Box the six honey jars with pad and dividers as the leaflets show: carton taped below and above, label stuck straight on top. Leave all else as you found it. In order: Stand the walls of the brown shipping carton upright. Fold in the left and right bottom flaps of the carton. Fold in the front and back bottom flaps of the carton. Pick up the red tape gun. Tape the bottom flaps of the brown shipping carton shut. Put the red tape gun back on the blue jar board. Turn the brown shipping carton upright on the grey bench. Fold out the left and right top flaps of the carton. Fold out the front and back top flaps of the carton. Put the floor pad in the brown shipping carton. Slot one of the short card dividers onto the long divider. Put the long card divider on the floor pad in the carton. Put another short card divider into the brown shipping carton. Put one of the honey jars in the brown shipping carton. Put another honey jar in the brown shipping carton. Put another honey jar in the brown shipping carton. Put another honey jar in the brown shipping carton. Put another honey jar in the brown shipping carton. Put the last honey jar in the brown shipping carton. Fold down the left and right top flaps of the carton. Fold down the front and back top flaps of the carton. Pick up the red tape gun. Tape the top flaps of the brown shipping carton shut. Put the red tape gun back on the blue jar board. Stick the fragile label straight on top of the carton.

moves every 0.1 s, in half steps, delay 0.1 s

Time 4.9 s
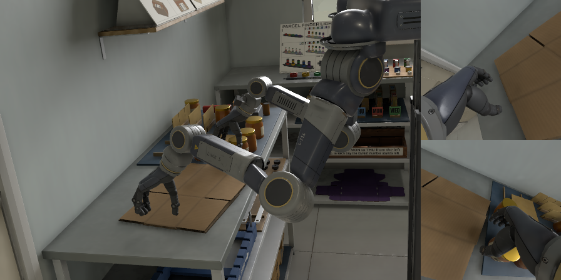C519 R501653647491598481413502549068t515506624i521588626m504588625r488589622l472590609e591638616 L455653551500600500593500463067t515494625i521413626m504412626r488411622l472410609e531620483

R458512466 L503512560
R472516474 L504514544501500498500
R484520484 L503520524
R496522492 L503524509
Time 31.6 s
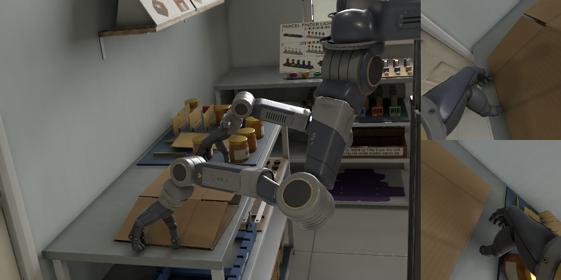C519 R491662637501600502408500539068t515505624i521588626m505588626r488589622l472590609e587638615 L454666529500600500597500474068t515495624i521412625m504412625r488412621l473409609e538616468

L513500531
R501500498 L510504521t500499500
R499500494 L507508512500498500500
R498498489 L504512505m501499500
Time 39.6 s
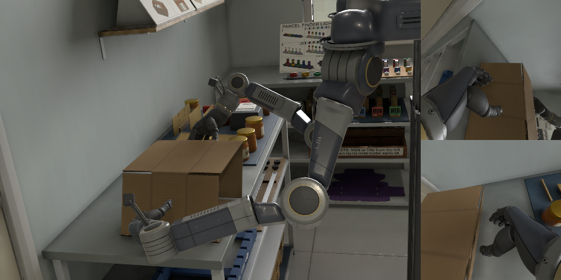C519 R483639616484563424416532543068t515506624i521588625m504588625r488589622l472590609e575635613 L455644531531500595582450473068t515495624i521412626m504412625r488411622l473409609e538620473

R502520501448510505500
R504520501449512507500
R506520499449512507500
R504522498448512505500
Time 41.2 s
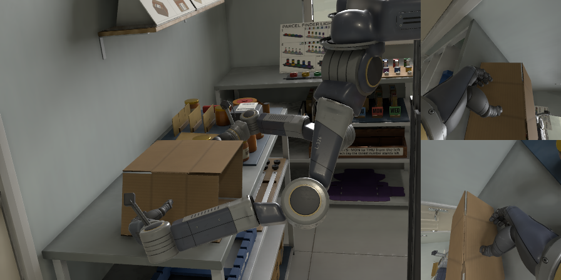C519 R483645615468500405418550527068t515506624i521588625m504588625r488589622l472590609e585638611 L455644531531500595582450473068t515495624i521412626m504412625r488411622l473409609e538620473

R506502502 L507502507
R507504500 L511504512500502500500
R503502488 L513504521
R497500476 L512500528e506504502
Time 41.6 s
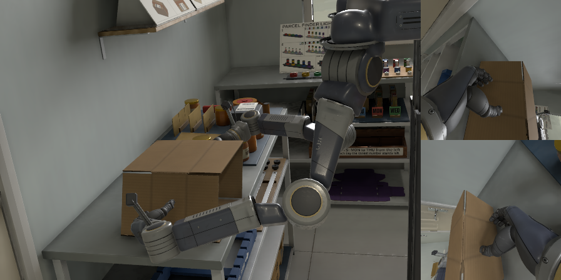C519 R484645615468500405418550528068t515506624i521588625m504588625r488589622l472590609e586638611 L456645532532500595582450472068t515495624i521412626m504412625r488411622l473409609e539620473

R493500471 L513498531
R491498470 L513498531
R491498470 L513498531
R492496473499500497500 L511496530499500497500
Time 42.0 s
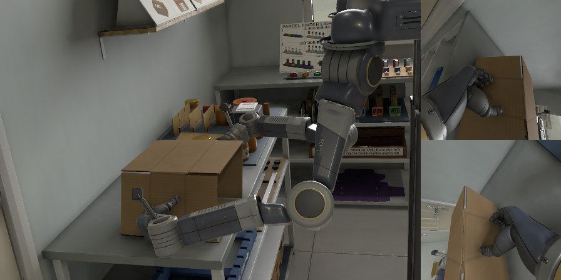C519 R482645608468500405418550527068t515505624i521588625m504588625r488589622l472590609e588638610 L458645539532500595582450472068t515495624i521412626m504412625r488412622l473409609e541622474

R495480487496500488500 L509482526496500488500
R497462501494500477500 L507464522493500476500
R499454504490498469500 L507452522490500469500
R500454507488496465500m500500501 L509452523488500465500t500499501e473464472
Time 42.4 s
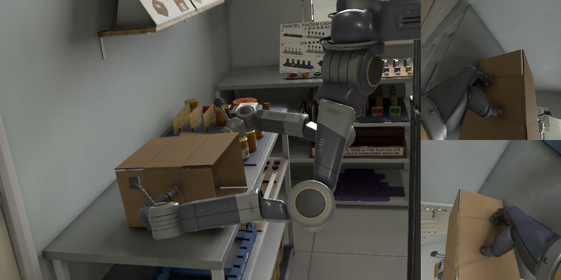C519 R480640608468500405425561526069t515505624i521589625m504588625r488589622l472590609e586638610 L459640542531500595576439476068t515495624i521412626m504413625r488411622l473409609e541621473

R499454509488496460500 L507454524488500460500m500499501e465458474
R499456509488498458500t501501500i500499501m500499501 L506456526488500458500t501499501e458456481
R498460511486498457500 L508460527486500457500e455456488
R498466511486496457500i500499500 L508466527487500455500t501500500m500499501e453454494
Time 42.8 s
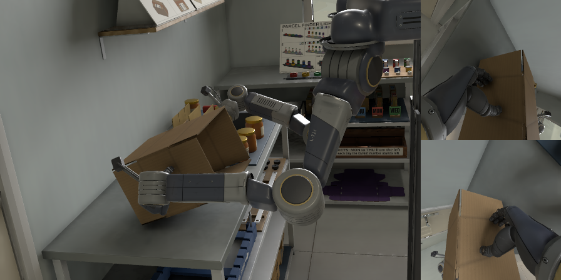C519 R480631611468500405446582518069t515505624i521589626m504589625r488589622l472590609e575635613 L459631546530501595554417484067t515494625i521412626m504412625r488411622l473409609e535613467

R498474511486496457500 L508472527489500456500
R499478509486496457500i500498499 L508478527489500456500
R499484509486496457500i500498500 L508484527487500455500m500499501
R499490509486496457500t500502500 L507488529487500455500t501501500
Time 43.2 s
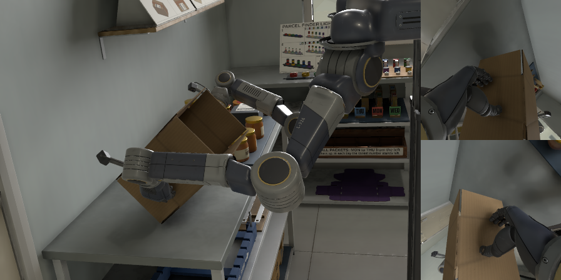C519 R479626615470501405476597508068t515505624i521588625m504589625r488589622l472590609e562629618 L459626549529501596524403493067t515494625i521412626m504412625r488411622l473409609e526604467

R497496508486496457500i500500501e460468533 L507494529489500456500
R497500508486496457500e478474560 L507500529489500456500
R499508509486496457500m499498500e492474575 L507508529489500456500
R500516510486498457500e492470572 L509514530489500456500t501501500
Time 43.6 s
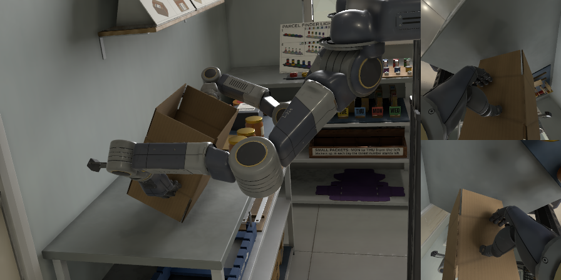C519 R479626619471501404509600498068t516506624i521588626m504589625r488589622l472590609e554622627 L459626553528501596490401504067t515494625i521412626m504412625r488411622l473409609e516597472

R499524509487498459500i500499499e489468558 L510520528489500459500
R500528507487498462500e484464545 L508524527492498463500
R499528504489498466500t499500501e479464534 L507526524492498466500m501498501
R499526504490498472500m500499501e478464526 L505524521493500471500t500501500
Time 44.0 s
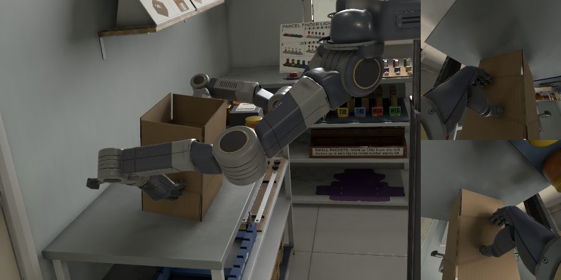C519 R478632623473501404539592490067t516506624i521588625m503588625r488589622l472590609e553616640 L460632556527500596461409511067t515494625i521412626m504412625r488411622l473409609e510594482

R504514512494500484500e487472523 L502514504497500483500
R507502522t499500500e499480523 L499502487m500498501
R511498530m501501500e502484526 L496496473
R513498531i500500501e502484526 L494496469m499501499
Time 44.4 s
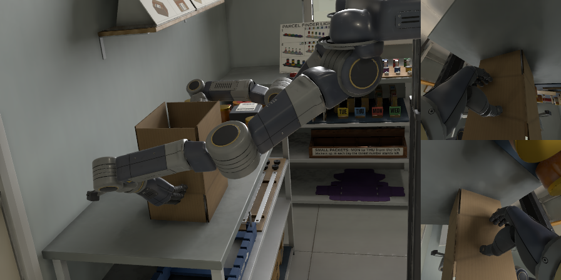C519 R479635627473500404548587487066t515506625i521588625m503587626r488589622l472590609e551610646 L459635555527500596452414514069t515495625i521412626m505410626r488411622l473409609e507593489

R509500518e500488514 L496498481
Rt500500499e497494505
hold
hold
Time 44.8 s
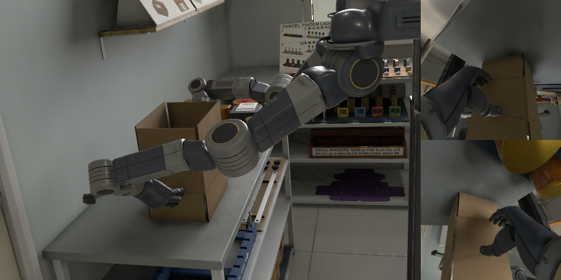C519 R480635630473500404548587487067t515506624i521588626m504588626r488589622l472590609e552609649 L458635552527500596452413514069t515495625i521412626m504411625r488411622l473409609e506592488

hold
R503498499
L504498498
hold
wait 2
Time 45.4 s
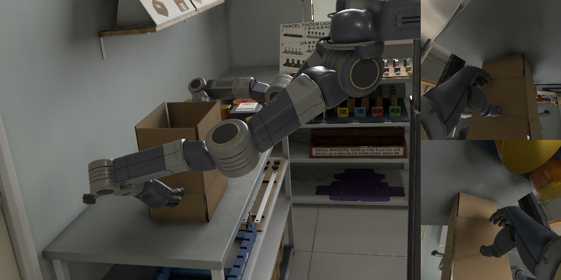C519 R480635630473500404548587487067t515506624i521588626m504588626r488589622l472590609e552609649 L458635552527500596452413513069t515495625i521412626m504411625r488411622l473409609e506592488

R505492506506500523500t500499501i500501500m500501500r500501500l500501500 L506492495504500522500t500497500i500501500m500501500r500503500l500503501
R508488513512498547500t500498501i500502500m500502500r500502500l500502499 L508486488511500544500t500486500i500507500m500504500r500505500l500505501
R513486513515498556500 L510480482515498552500t500496500i500505500m500505500e545520427
R511484512515500556500t501498500i500502500m500502500r500502500 L509480484514498551500t500497500i500505500m500505500r500505500l500504500
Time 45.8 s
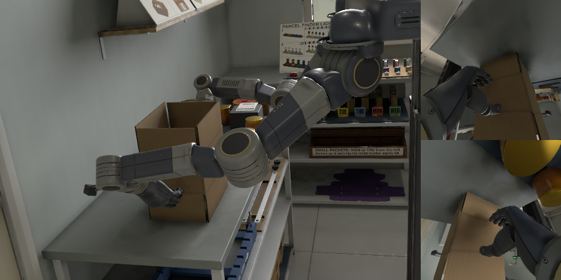C519 R481633632474500403527596493070t514504625i521589626m504589626r488590622l473591609e556613649 L459633550527500596471405508058t515487625i521416626m504414625r488415622l473414610e511595480

R508486513513500555500l499503499 L507480486514500551500t499500500i500503500m500505500l500503499
R506488516513500555500t500498500i500502500m500502500r500502500l499505498 L505480489514502551500t500492499i500504500m500501500r500505500l499504500
R508488517513500555500 L503478488512506550500t500498500m500503500l499501500
R510486514513498555500t500498500i500502500m500502500r500502500 L503476488512508550500t500495500i500504500r500504500l500504500e531516480
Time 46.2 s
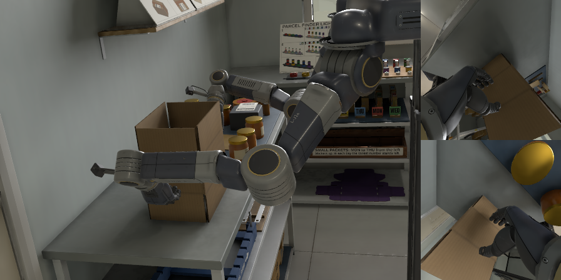C519 R482630635474500403484599504074t515502625i521591626m504591626r488592622l473591609e566622646 L460629547528500596510401498049t515484624i521421626m504418625r488421622l473418609e521600468

R508482513514496553500l499504499 L502474489513510548500t501483497i500511498m500507499e525514485
R507478512514494553500t500498500i500502500m500502500r500502500l499505498 L501474488513514548500t500497500i500504500m500505500r500504500l500504500e517514492
R504472508515488552500 L500472490511518548500t500502500m500501500l500503500
R502466504517484550500t500498500i500503500m500502500r500502500l500503499 L498468492509520547500t500498500i500502500m500501500r500504500l500504500
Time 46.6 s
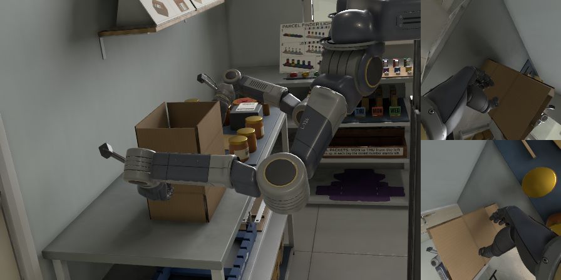C519 R484626638478501402446583513078t515500625i521593626m504593626r487594622l472595607e572627643 L460623544536503593545412485035t515476624i521428625m504424625r488425622l473422609e528604465

R499460502516480547500m500502500 L498468492510520546500t500501500i500501500m500503500
R497454498518476544500t500498500i500502500m500503500r500502500l500502499 L498468492510522546500t500496500i500503500m500502500r500503500l500503500
R496446495521472544500r500502500 L498466492509522547500t501484496i500509498m500505499
R496442492522468542500t500498500i500502500m500502500r500503500l500502499e472468530 L498466492509522547500t500498500i500503500m500504500r500503500l500504500e492494504
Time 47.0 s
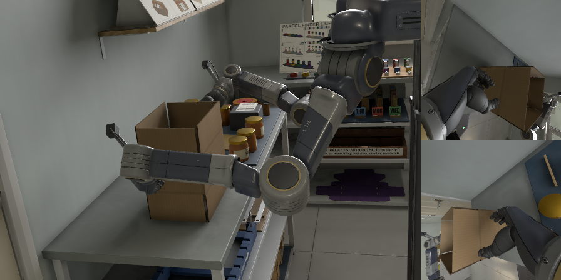C519 R483617638493510401418556511084t515498625i521596626m504596626r487596622l472597606e571626644 L460616542548512587569434470032t515475624i521430625m504426625r488429622l473426609e528605465

R497442491522468542500t500498500 L500466493509522547500t499503501m500504500e489492505
R497442491522468542500t500497500i500502500m500502500r500502500l500502499 L500466493511524548500t499506502i500499501m500503501r500504500l500504500e487494508
R497442491522468542500t500498500 L502470494511524548500t500500501m500500501
R497440491522468542500t500498500i500502500m500503500r500502500 L502472497509522547500t501489498i500506499m500502500r500503500l500503500
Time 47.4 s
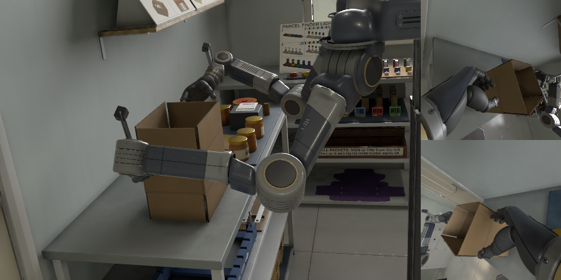C519 R483605636512528405404526496089t515494625i521599626m504598626r487599622l472599605e564618650 L459610540556525579581466453026t515473624i521433625m504431625r488432622l473431609e527604466

R496444488521468541500 L501476498509522547500t500498500i500502500m500504500r500502500
R497450486521468541500t500499500i500502500m500502500r500502500l500501499 L504480501510522546500t500494498i500503499m500504499r500503500l500503500
R498458482522468542500 L505484506510522546500t501484495i499509498m500506498
R497468476522468542500t500498500i500501500m500502500r500502500 L506490509509522547500t500502501i500499501m500501500r500503500l500503500e487496513
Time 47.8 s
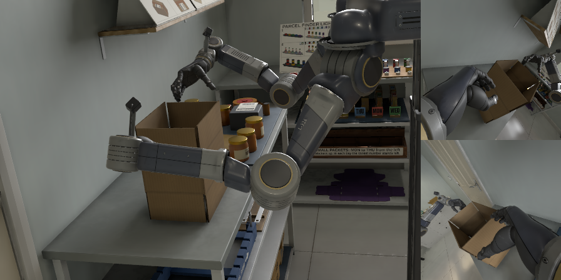C519 R482594634522549416404498474094t515493624i521601626m504601626r487601622l472600604e557610654 L460606540557540571578499438015t515466623i521437624m504435625r488436622l473434609e524604469

R496480471522468542500l501500501 L507494512509522547500t500496500i500502500m500502500
R495488468522468542500i500501500m500502500r500502500 L507496515509522547500t499508503i500499501m500501501r500503500l500503500
R495492465522468542500t500499500 L509500518509522547500t500500501m500501500
R496496463522468542500t500498499i500502499m500502499r500502500l500502499 L509504518509524547500t501489496i500507498m500503499r500502500l500502500
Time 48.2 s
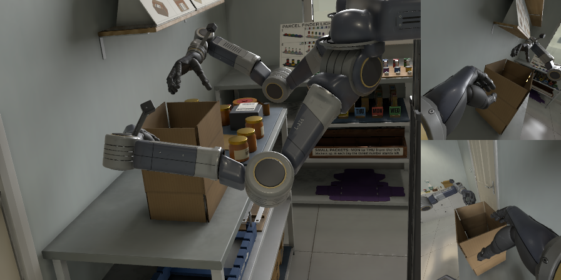C519 R480591628522570432418476448096t515491624i521602625m504603626r487603622l473600604e551604653 L460605543551556565561530427010t515463623i521440625m504438625r488439622l473437609e522604472

R498496464522470542500m500501500l499503499 L509504518509524547500t500501500i500499500m501500500
R498496464522468542500t501499500i500502499m500502500r500502500l499503498 L509504518509522547500t501493498i500503499m500502500r500503500l499502500e488498514
R498496464522468542500 L511506520509522547500t499506503i500499502m500501501r500502500
R498496464521468541500t500499500i500502500m500502500r500502500l500502499 L511504520509522547500t499503502i500501501m500504501r500503500l500503500
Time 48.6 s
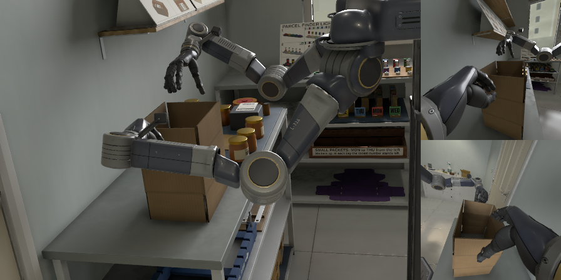C519 R479592620511586451444464425096t515489623i521604624m504605625r487606622l472602604e547601651 L461607547540568561532552421002t516458622i521443624m504439625r488442622l472439609e519605476

R498498467521470541500m500501500 L511504520509522547500t499504502i500502501m500504501
R500508468520472538500 L510504517509522547500t501494498i500504499m500502499r500504500l500505500
R501542474514480526500t500499500e507516493 L512506518509522547500t502480492i500511496m500504497r500504500l500505500
R497572479507490512500e518534491 L511506520508522544500t500497501i500505500m500505500r500505500l500505500
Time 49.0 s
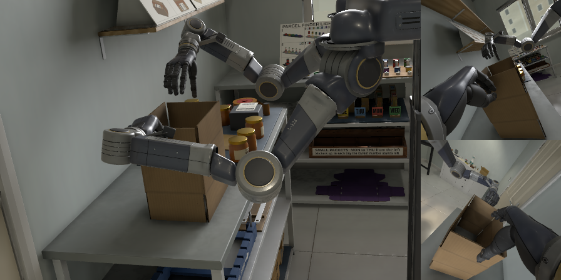C519 R477593614494594465473465410096t515488623i522606624m504606625r487607622l472604602e544600649 L463609551524575561497563423000t516458623i521446625m504443625r488445622l472443609e518606480

R496554478502496504500 L510504524505514528500i500503501m500503501
R494518474 L511500530t500502502i500504500m500503501
R495498472 L511496530t501491497i499507498m500502499
R495496472 L512494528t503475489i498515494m500506497e497498505
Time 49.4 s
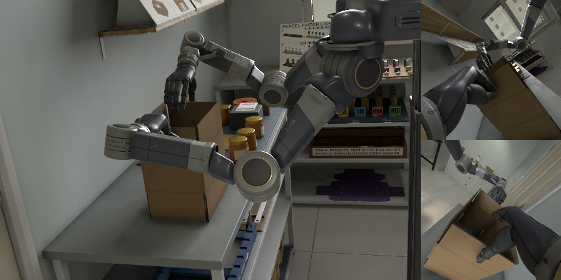C519 R475603608492594467477466409096t515487623i522606624m504606625r487607622l472604602e546605646 L464609556516577562480564426000t515458625i521448626m504448625r488449622l473447609e517607482

R494500469 L513496531t504471485i498517492m500506497
R493504471t500504502 L513500531t503480491i500512495m500503499
R493508471t501508503 L513506533t503490496i500506498m501500500
R495510472t501511504 L513512533t501500499i499499500m500498501
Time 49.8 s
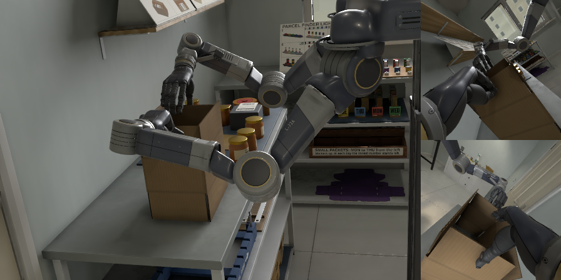C519 R473603603492594467477466409096t515479620i522606624m504606625r487607622l472604602e545605644 L466609562516577562481564426000t513455623i522451625m503450624r488449622l473447609e517607483

R495514472t501514505 L513516531
R495518472t501515505 L512518528
R497522476t500517505 L512520525
R496524481t500516505 L510522524i501498501
